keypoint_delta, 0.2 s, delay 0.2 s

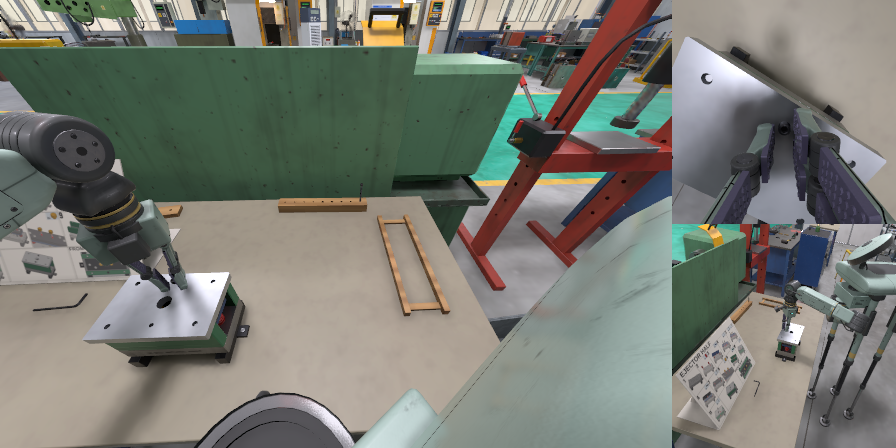R -301 347 233, 0 100 0, 83 0 56, 15. Base. Camera 504, 0 67 74, 100 0 0

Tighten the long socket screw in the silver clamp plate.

R503500505527500484472500515 B500500500
